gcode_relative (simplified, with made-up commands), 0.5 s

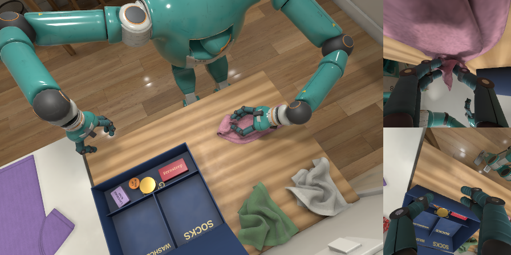R 370 -461 189, -1 1 -100, -58 82 1, 52, tips 0 -35 145, 12 34 147, -12 34 147. L 418 -14 36, -42 -64 -64, 83 -55 1, 19, tips 0 18 145, 12 -19 147, -12 -17 146. Base. Camera 719 -216 852, -39 5 -92, 34 94 -9

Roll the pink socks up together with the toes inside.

T2 G91 G1 X17.1 Y21.0 Z20.5 A4.7 B-2.4 C2.4 S18.0
